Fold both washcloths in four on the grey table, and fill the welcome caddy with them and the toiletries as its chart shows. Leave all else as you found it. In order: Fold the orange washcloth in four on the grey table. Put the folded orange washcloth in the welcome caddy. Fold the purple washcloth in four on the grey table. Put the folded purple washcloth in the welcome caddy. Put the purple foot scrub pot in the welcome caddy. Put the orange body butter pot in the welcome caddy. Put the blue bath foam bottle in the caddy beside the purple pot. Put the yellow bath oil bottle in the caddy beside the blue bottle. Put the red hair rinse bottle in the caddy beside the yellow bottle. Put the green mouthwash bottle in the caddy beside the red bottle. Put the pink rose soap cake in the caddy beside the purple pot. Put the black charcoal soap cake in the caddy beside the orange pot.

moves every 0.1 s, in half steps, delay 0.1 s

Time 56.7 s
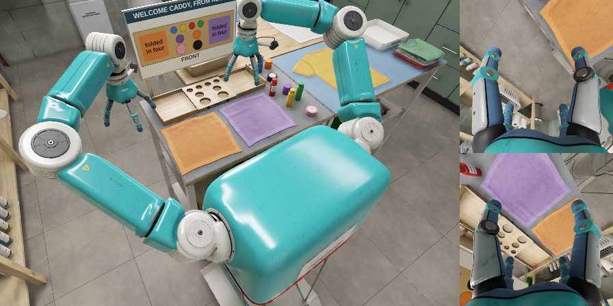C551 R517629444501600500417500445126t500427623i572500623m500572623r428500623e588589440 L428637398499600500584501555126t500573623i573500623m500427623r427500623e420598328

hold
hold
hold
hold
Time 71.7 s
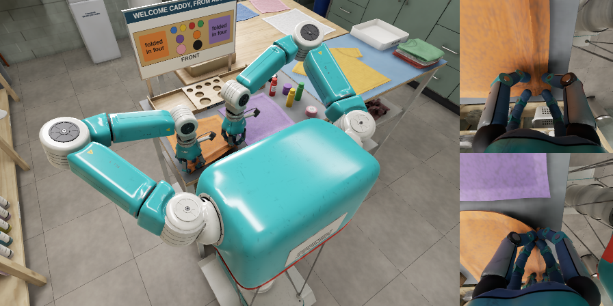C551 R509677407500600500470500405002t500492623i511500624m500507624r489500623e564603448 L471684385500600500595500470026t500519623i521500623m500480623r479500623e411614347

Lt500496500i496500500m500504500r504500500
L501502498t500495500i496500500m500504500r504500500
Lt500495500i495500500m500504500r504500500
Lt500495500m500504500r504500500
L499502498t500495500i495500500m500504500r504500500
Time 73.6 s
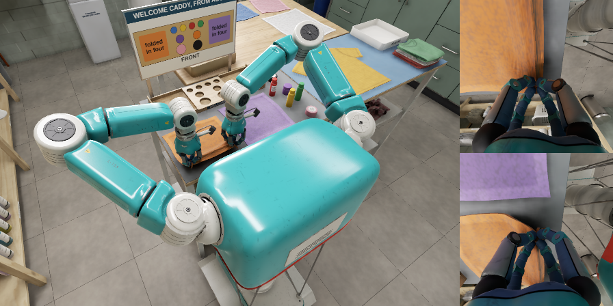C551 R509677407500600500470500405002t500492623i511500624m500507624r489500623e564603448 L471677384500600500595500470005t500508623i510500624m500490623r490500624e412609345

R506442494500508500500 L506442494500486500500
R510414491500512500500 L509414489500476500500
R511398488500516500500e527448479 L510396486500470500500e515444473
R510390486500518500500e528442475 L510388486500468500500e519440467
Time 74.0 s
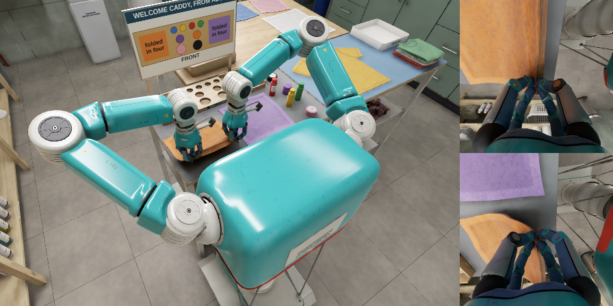C551 R510667406500600500465500406002t500492623i511500624m500507624r489500623e567598447 L472666383500600500598500480005t500508623i510500624m500490622r490500624e413604343

R514388483500518500500e527446471 L514388485498468501500e523442472
R516390483499518498500e525450472 L516390483498468501500
R516392483499518498500e522454470 L518390482500466500500
R510396486500520500500e520458469 L516394483500464500500r541500455
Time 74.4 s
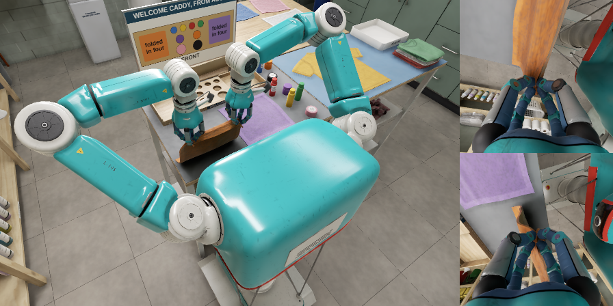C551 R512643403500600500453500412002t500492623i511500624m500507624r489500623e573586441 L475643380500600500600500503005t500508623i509500624m500490622r490500624e418591336

R507412496502520499500 L512410490498466501500
R493470519502514499500 L495470516498478501500
R477534541 L475534541
R466566554499500498500 L464566555
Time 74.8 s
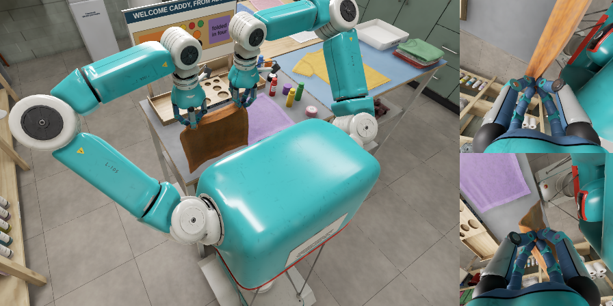C551 R513627402500600501442500418002t500492623i511500624m500507623r489500623e576580436 L477626379500600500597500525005t500508623i509500624m500490622r490500624e422584334

R465568557500496500500 L464570555501502502500
R466562559500492500500e482538524 L464564555501508502500
R464556561500490500500 L462558560502514501500e490534530
R460552567502486501500 L457554565502520499500e493534531
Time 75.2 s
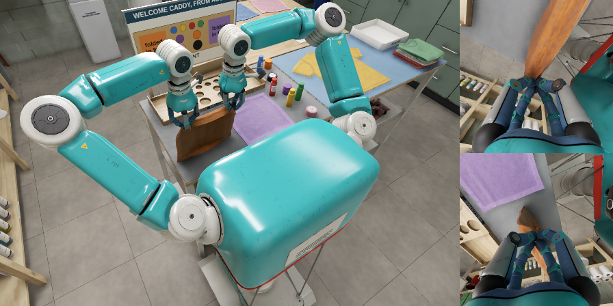C551 R506641414501600500444500417002t500492623i511500624m500507623r489500623e572588442 L470640391500600499597500524005t500508623i509500624m500490622r490500624e419592340

R458550569502482501500 L458550567500524500500
R458546569500480500500 L458548569501526502500
R458546567500480500500 L456548570502526501500
R458544567502482501500 L456546568502526501500
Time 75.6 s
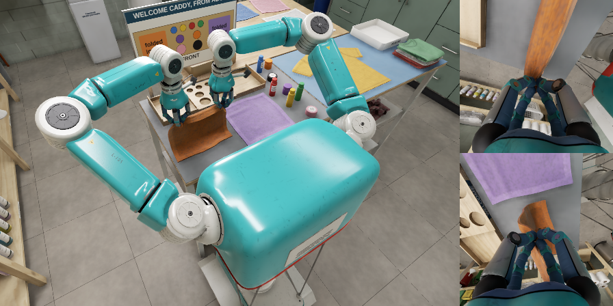C551 R498650427501600500453500412002t500492623i511500624m500507623r489500623e566597446 L462649404500600499599500511005t500508623i509500624m500490622r490500624e418600348

R458544567502482501500e470540505 L458544567502526501500
R460542567501480502500e467538502 L460542567502526499500
R460540567501482502500 L459542565500524500500
R463534557502484501500 L463538557501522502500
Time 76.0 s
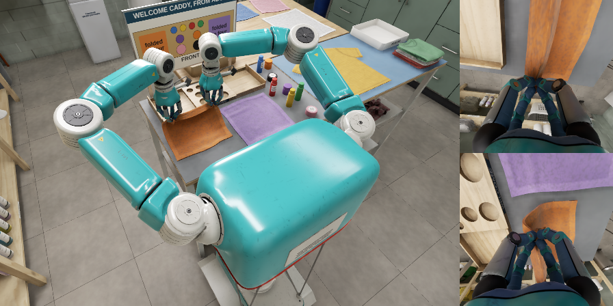C551 R489660442501600500465500406002t500492623i510500624m500507623r489500623e559606447 L453659419500600500600500492005t500508623i509500624m500490622r490500624e419608356

R472528544502486499500 L472530546502518501500
R487514525 L485514526502510501500
R496502507
hold
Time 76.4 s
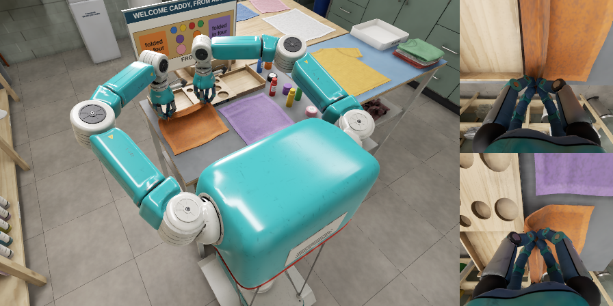C551 R482667453501600500476500403002t500492623i510500624m500507623r489500623e553613446 L446667430500600500597500477004t500508623i509500624m500490622r490500624e422614362

hold
hold
hold
L501494498
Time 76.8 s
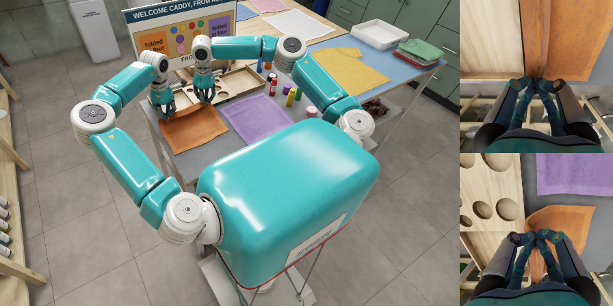C551 R481667454501600500476501403002t500492623i510500624m500507623r489500623e553613446 L445667431500600500597500477004t500508623i509500624m500490622r490500624e422614362

L503492497
hold
L501496498
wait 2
R513498481500498500500 L513498481
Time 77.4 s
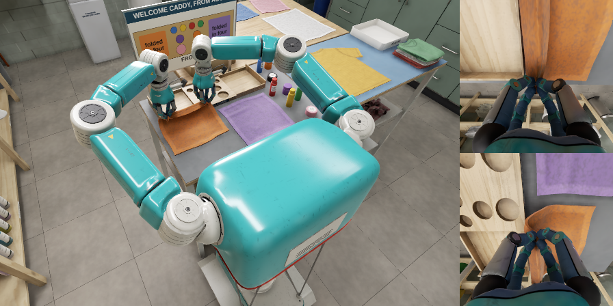C551 R481667454501600500476501403002t500492623i510500624m500507623r489500623e553613446 L446666431500600500597500477004t500508623i509500624m500490622r490500624e422614362

R524500463500496500500 L526500463500498500500
R533502452e531486513 L535502450
R534506448500496500500e531484512 L536504447500498500500e486486473
R533512452e526492511 L532510448499498498500
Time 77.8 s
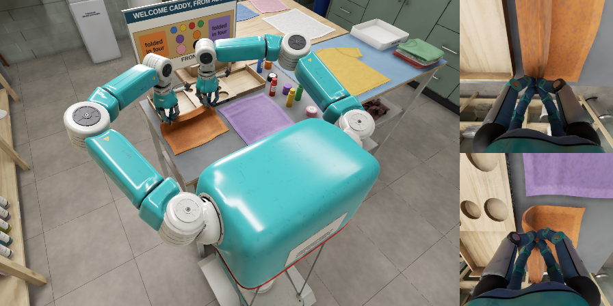C551 R486668447500600501478501403002t500492623i510500624m500507623r489500623e557611448 L450667424499600500598501478004t500508623i509500624m500490622r490500624e419613359

R530518455e519496509 L532516453
R526524461 L529524458
R522526464 L524526461
R522526468 L523526466
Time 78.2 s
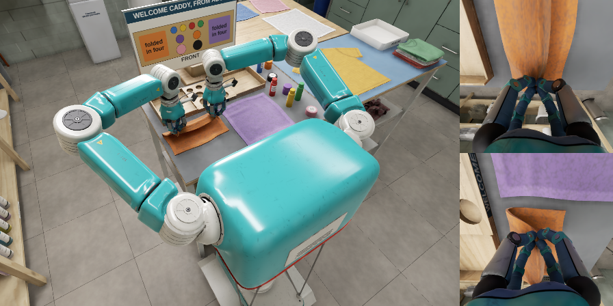C551 R491671439500600501479501402002t500492623i510500624m500507623r489500623e562610450 L456670415500600500598500479004t500508623i509500624m500490622r490500624e416612354

R519522473 L520524471
R512512484 L511514482
L504502493
R501498498
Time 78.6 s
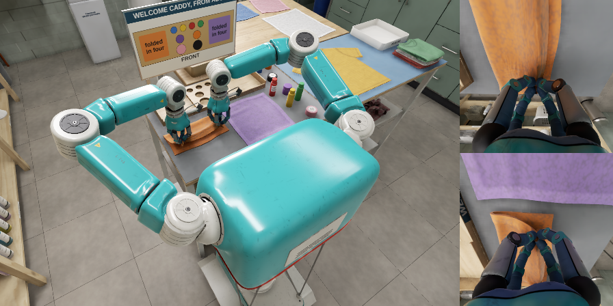C551 R496677433501600501479501402002t500492623i510500624m500507623r489500623e564611451 L460676409500600500598500479004t500508623i509500624m500490622r490500624e415613353

hold
Rt500532471i458500455m500461455r542500456 Lt500467471i460500456m500539459r540500456
R501496498t500523481i467500470m500469470r533500471 Lt500478482i470500472m500530474r531500471
Rt500502494i491500491m500494491r509500491 Lt500502496i497500493m500503494r504500492
Rt500485499i512500499m500515499r489500499 Lt500521500i519500499m500481500r482500499
Rt500483500i514500500m500518500r486500500 L502496499500498500500t500524501i523500501m500477502r478500500
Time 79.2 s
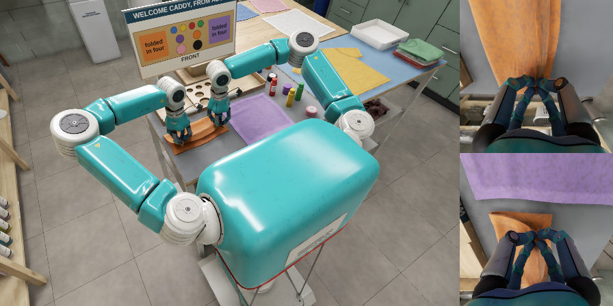C551 R496677433501600501479501402005t500490621i512500622m500509622r488500622e564611451 L460676409500600500598500479008t500510621i511500622m500489621r488500622e415613353

Rt500483502i516500501m500519502r485500502 Lt500522502i523500502m500477503r478500502
R500494500t500493501i508500501m500509501r492500501 L499498498t500508500i511500501m500490501r489500501
R502472499t500499501i502500501m500502501r498500501 Lt500501500i503500500r497500500
R508444500 L501494498i499500500m500501500
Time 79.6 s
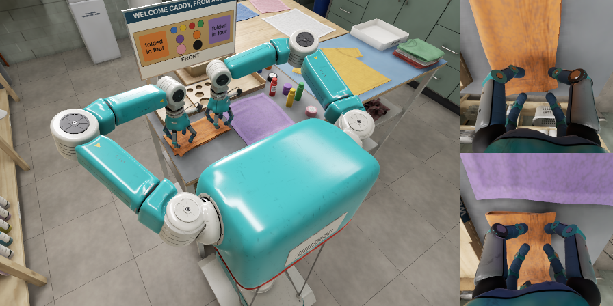C551 R496677433501600501479501402039t500473623i526500623m500526623r474500623e564611451 L460676409500600500598500480052t500533623i533500623m500467623r467500623e415613353

R525422501t500502500e532458496 L507476502r501500500
R547414504t500501500e552452499 L516458510t500499500
R576432508500502500500e576462508 L539460532
R597458510e596476514 L563474554
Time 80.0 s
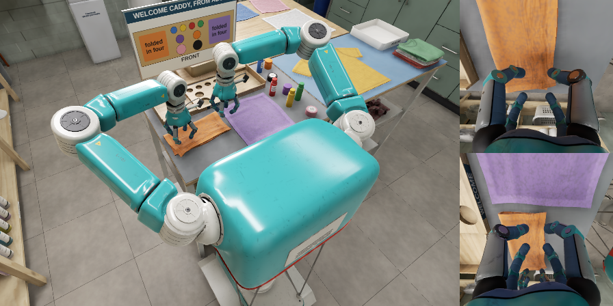C551 R501663433500600501479501402036t500475623i525500623m500525623r475500623e570603451 L462672410500600500598500480050t500532623i532500623m500468623r468500623e416611354

R607480515500502500500 L577486567
R611492514 L579494566
R610498512500502500500 L578498564
R610498512e615504494 L579500566
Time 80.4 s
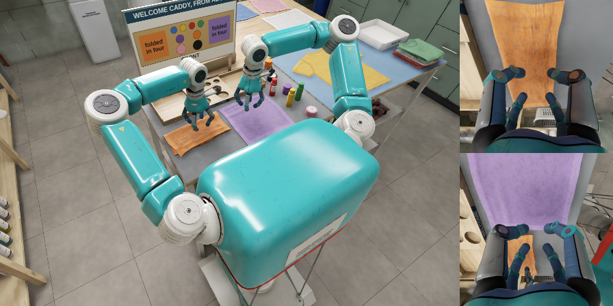C551 R523657436500600501477501403036t500475623i525500623m500525623r475500623e592601454 L476669423500600500598500480050t500532623i532500623m500468623r468500623e429611368

R610498512500502500500e616504483 L576508563
R610496512499504498500e616510475 L566522553
R610498512e617516466 L541544531
R606498512e612518457 L516560512
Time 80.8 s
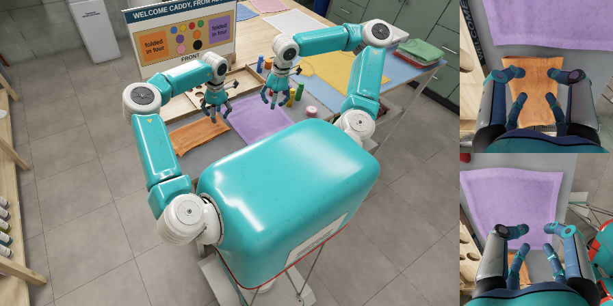C551 R549657439500600500475500403036t500475623i525500623m500525623r475500623e618602451 L493672437500600500598500480050t500532623i532500623m500468623r468500623e446614380

R589496511500502500500 L502554501
R567496509 L499536498
R537498503 L499516498
R511498501
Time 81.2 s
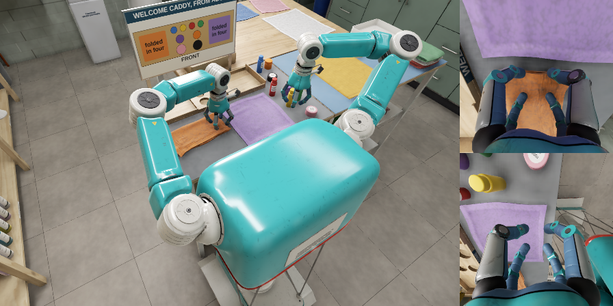C551 R567657441499600500474500403036t500475623i525500623m500525623r475500623e638606442 L494683438500600500598500480050t500532623i532500623m500469623r468500623e448620382

hold
R500498500
Lt500496500i496500500m500503500r504500500
L499502498t500495500m500504500
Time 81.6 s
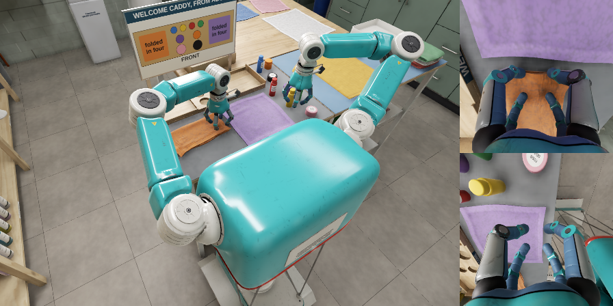C551 R567658441500600500474500403036t500475623i525500623m500525623r475500623e639606441 L494683438500600500598500480049t500531623i531500623m500469623r468500623e448620382

Lt500495500i495500500r504500500
L502502499t500495500i495500500m500504500r504500500
Lt500495500m500504500r504500500
Lt500495500i496500500r504500500
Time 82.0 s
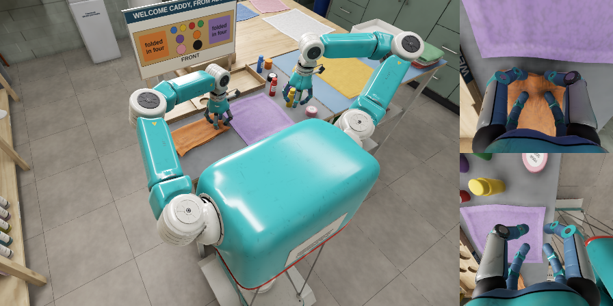C551 R567658441500600500474500403036t500475623i525500623m500525623r475500623e639606441 L494683438500600500598500480039t500525623i526500623m500473623r472500623e448620382

Lt500495500i496500500m500504500r504500500
Lt500495500i496500501r504500501
Lt500495500i496500501m500504501r504500501
Lt500495500i495500500r505500500
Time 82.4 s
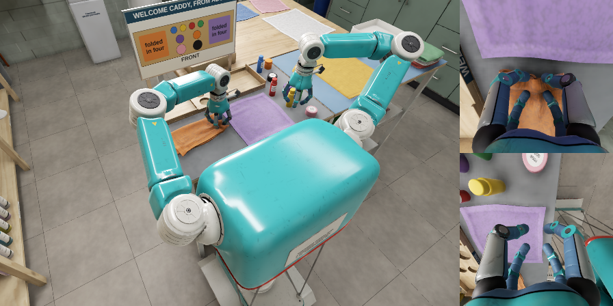C551 R567658441500600500474500403036t500475623i525500623m500525623r475500623e639606441 L494683438500600500598500480029t500519623i522500623m500476623r476500623e448620383

Lt500495500i494500500m500504501r506500500
Lt500495500i494500500m500505500r506500500
Lt500494500i494500500m500506500r506500500
Lt500494499i493500499m500506499r507500499
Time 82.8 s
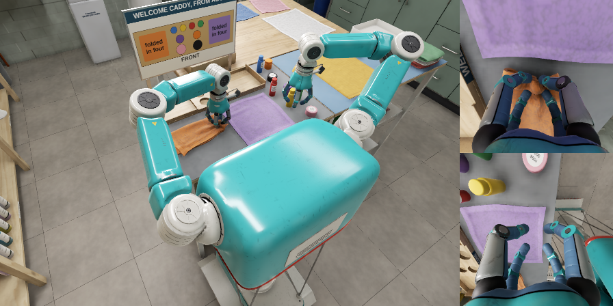C551 R567658441500600500474500403036t500475623i525500623m500525623r475500623e639606441 L494683438500600500598500480021t500514624i518500624m500480624r480500624e448620383

Lt500493499i493500499m500506499r507500499
Li492500499m500507499r503500499
Lt500492496i489500495m500510496r511500495
L499504498t500478486i470500480m500529482r530500481
L499502498t500469474i459500462m500541465r542500464
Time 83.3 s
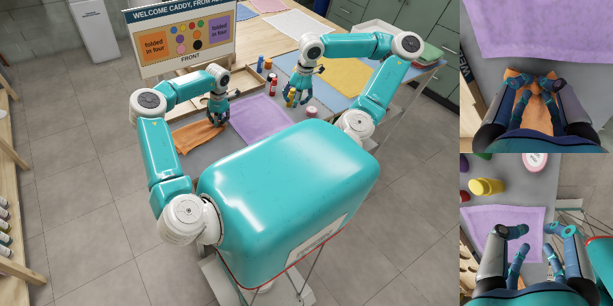C551 R567658441500600500474500403036t500475623i525500623m500525623r475500623e639606441 L494682438500600500598500480014t500510624i513500624m500483624r483500624e448620382

L499488498t500467471i458500456m500542460r543500459
L499472498
L499464498i459500457m500540462r541500461
R501496498 L501464498
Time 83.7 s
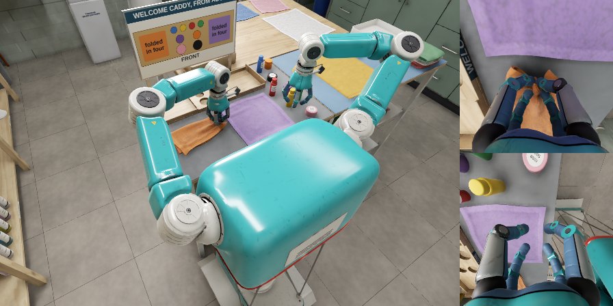C551 R567658442500600500474500403036t500475623i525500623m500525623r475500623e639606441 L494679438500600500598500480009t500509623i511500623m500487622r486500622e448619382

L501476498m500539462
hold
L500496500
hold
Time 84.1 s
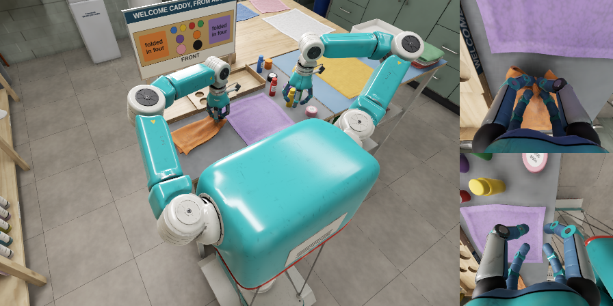C551 R567657441500600500474500403036t500475623i525500623m500525623r475500623e639606441 L494676438500600500598500480009t500509623i511500623m500487622r487500622e448617382

hold
L496492493505500494500
L488486489509500487500
L479480486514500479500e437492465
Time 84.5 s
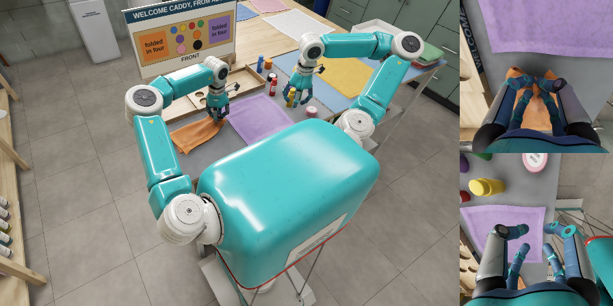C551 R567657442500600500474500403036t500475623i525500623m500525623r475500623e639606441 L494675438502600501598499480009t500509623i511500623m500487622r487500622e447617381

L473478481519500473500
L472476477520500471500
L470478478520500471500
L468482478520500471500
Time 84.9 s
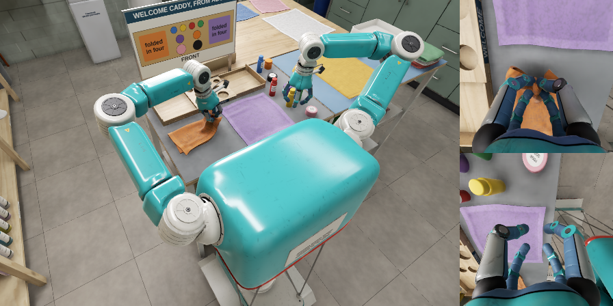C551 R567657441500600500474500403036t500475623i525500623m500525623r475500623e639606441 L489671434520597514596483478008t500509623i511500623m500487622r487500622e431616372

L468484476520500471500
L465486473520500471500
L463488474522500470500
L463492474522500468500
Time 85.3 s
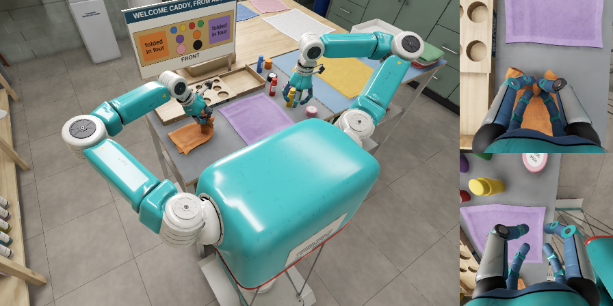C551 R567657441500600500474500403036t500475623i525500623m500525623r475500623e639606441 L481668429542586530590465474008t500509623i511500623m500487621r487500621e416622358

L462498472520500469500r539500463
L460504472520500471500m500538463
L460508472520500471500
L460514470520500471500
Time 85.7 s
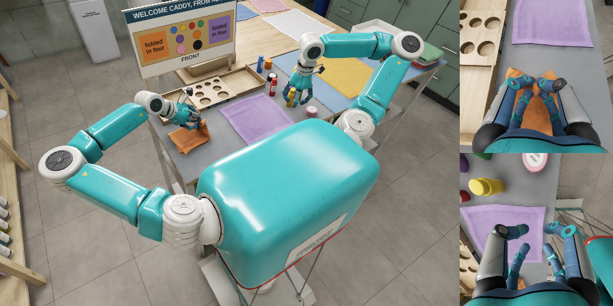C551 R567657441500600500474500403036t500475623i525500623m500525623r475500623e639606441 L473668424560568542580450467008t500509623i511500623m500487621r488500621e405633342

L460520470520500471500
L462524472520500471500m500538464
L463524474520500471500
L468520476518498476500
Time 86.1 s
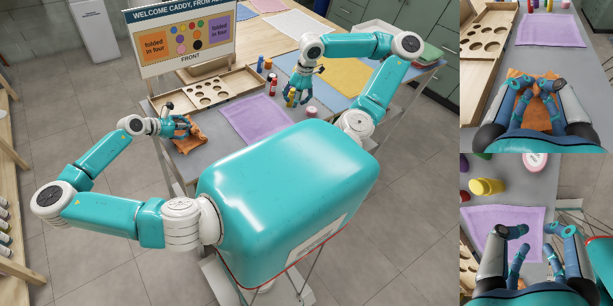C551 R567657441500600500474500403036t500475623i525500623m500525623r475500623e639606441 L465672418573547550568439459008t500509623i511500623m500488621r488500621e400647325

L476514482514498483500
L489506491508500491500e502522480
L497502497
hold
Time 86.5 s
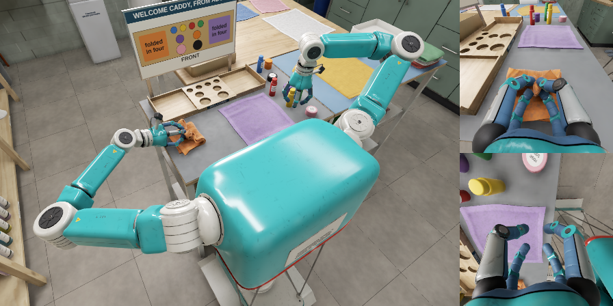C551 R567657441500600500474500403036t500475623i525500623m500525623r475500623e639606441 L461675415577535554561436454008t500509623i511500623m500488621r488500620e401657317

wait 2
Lt500471475i462500462m500535468r536500469
L502496499t500489490i480500483m500518487r518500488
Lt500516499i511500498m500489500r489500501
Lt500526500i525500500m500476502r475500503
Lt500528501i527500501m500474502r473500503
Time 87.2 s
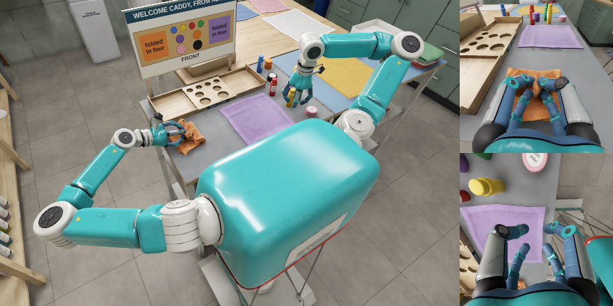C551 R567657441500600500474500403036t500475623i525500623m500525623r475500623e639606441 L461675415577535553561436454014t500513622i513500622m500485621r486500620e401657317

Lt500517500m500481501r481500501
Lt500505500i508500500m500493500r493500500
Lt500499500i501500500m500499500r499500500
Lr501500500
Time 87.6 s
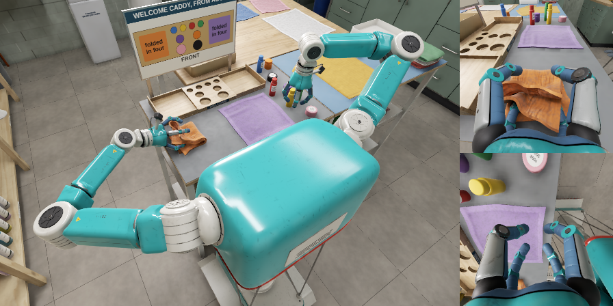C551 R567657441500600500474500403036t500475623i525500623m500525623r475500623e639606441 L461675415577535554561436454063t500539623i538500623m500462623r462500623e401657317

hold
L491492492i499500500
L475480480
L467466474499500502500m500501500
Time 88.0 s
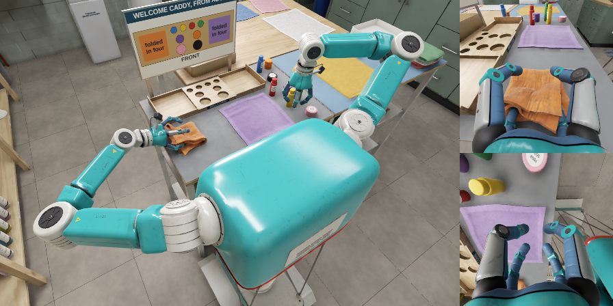C551 R567657441500600500474500403036t500475623i525500623m500525623r475500623e639606441 L461674415577535554561436454061t500537623i537500623m500463623r463500623e401657316

L473452479494500508500
L488452487488500516500
L501466496484500524500
L509484501481500527500
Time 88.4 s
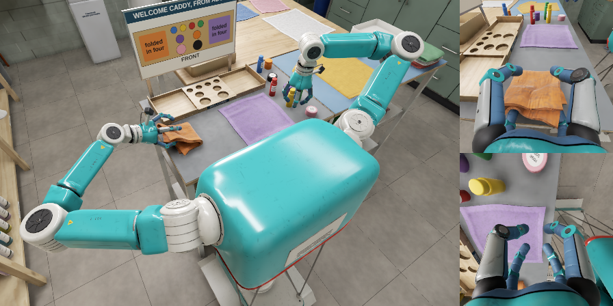C551 R567657441500600500474500403036t500475623i525500623m500525623r475500623e639606441 L455666411575542552565438457060t500537623i537500623m500463623r463500623e399648312

L511492503478500530500
L514494504478500530500
L514494504478500530500
L513494502478500530500
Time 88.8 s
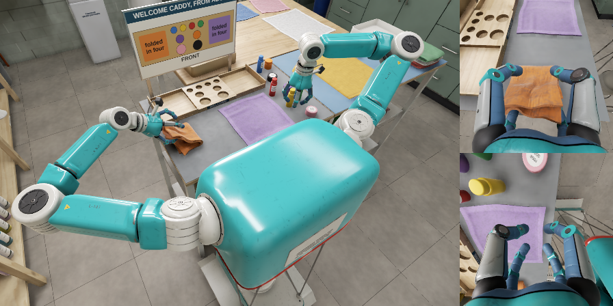C551 R567657441500600500474500403036t500475623i525500623m500525623r475500623e639606441 L457665411563564544578447466060t500537623i537500623m500463623r463500623e399637319

L513494502478500530500
L512496505480500529500
L512496505480500529500e518460553
L514498504478500530500e523456556
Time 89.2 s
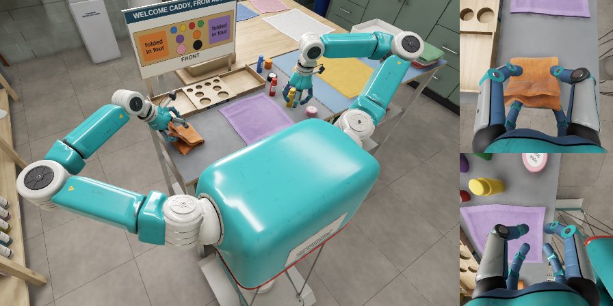C551 R567657441500600500474500403036t500475623i525500623m500525623r475500623e639606441 L458665412549580534587459473060t500537623i537500623m500463623r463500623e401629330

L513498502478500532500e526464557
L514502504478500532500e528474558
L514500504480500529500e532470557
L514504504478500530500
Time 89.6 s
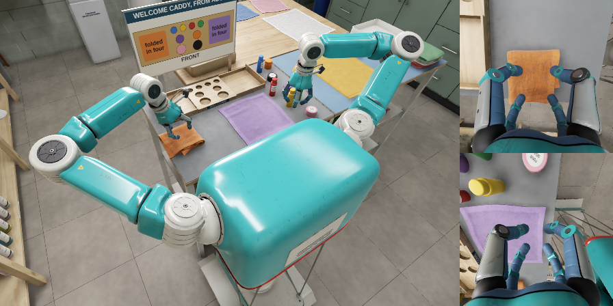C551 R567657442500600500474500403036t500475623i525500623m500525623r475500623e639606441 L460665413526595518595478479060t500537623i537500623m500463623r463500623e407621342

L513506502478500530500
L511514503481500527500
L507526502487500519500
L504528501493500511500
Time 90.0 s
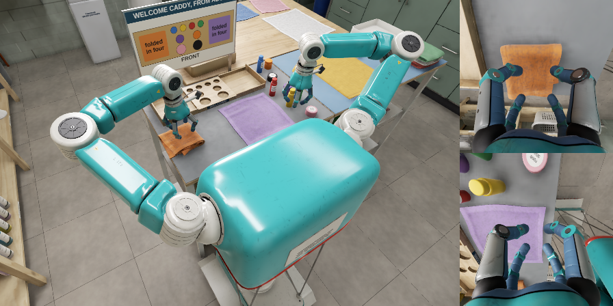C551 R567657442500600500474500403036t500475623i525500623m500525623r475500623e639606441 L462668413505600503598496482060t500537623i537500623m500463623r463500623e415616354

hold
L501502498
hold
hold
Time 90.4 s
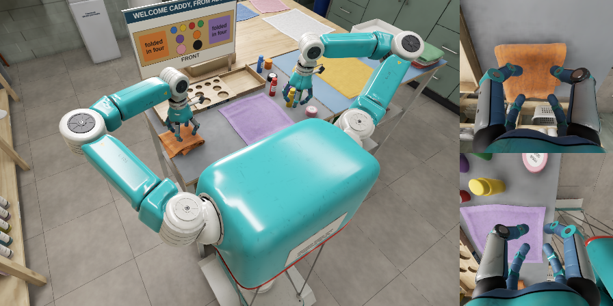C551 R567657441500600500474500403036t500475623i525500623m500525623r475500623e639606441 L463672413500600500598500482060t500537623i537500623m500463623r463500623e417617357

L493500490
L487506483
L490526486
L498546494
